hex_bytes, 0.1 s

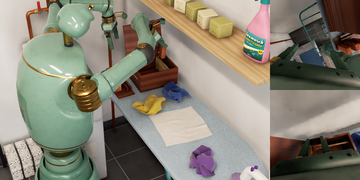R 137 962 1773, 58 74 34, 38 13 -92, 34. L -122 984 1837, 17 98 -4, -18 0 -98, 110. Base. Camera 2016, -1 58 82, 100 1 0

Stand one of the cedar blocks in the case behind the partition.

7E880881B800800800DA7800800800800800800000800800800
